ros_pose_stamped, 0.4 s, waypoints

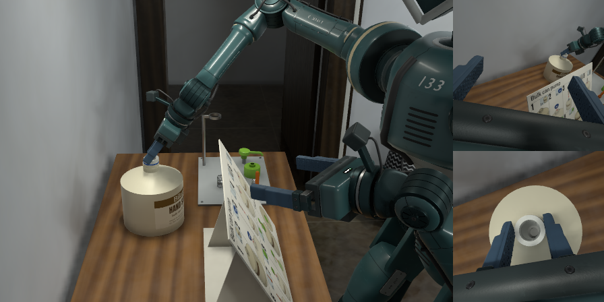R 574 -411 193, 54 -19 -82, -34 -94 0, 38. L 440 195 437, 60 -78 -19, -80 -60 -2, 110. Base. Camera 694 850 821, -22 -87 -44, -97 24 1
right_pose: {position: {x: 0.5736, y: -0.4109, z: 0.1931}, orientation: {x: 0.940, y: -0.163, z: 0.295, w: 0.050}}
right_gripper: {position: 0.0377}
left_pose: {position: {x: 0.4403, y: 0.1950, z: 0.4366}, orientation: {x: 0.688, y: -0.349, z: 0.573, w: 0.277}}
left_gripper: {position: 0.1100}
base: {forward: 0.0000, left: 0.0000, turn_left: 0.000}

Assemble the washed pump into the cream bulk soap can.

right_pose: {position: {x: 0.5738, y: -0.4107, z: 0.1930}, orientation: {x: 0.941, y: -0.162, z: 0.292, w: 0.054}}
right_gripper: {position: 0.0497}
left_pose: {position: {x: 0.4402, y: 0.1950, z: 0.4368}, orientation: {x: 0.688, y: -0.349, z: 0.573, w: 0.277}}
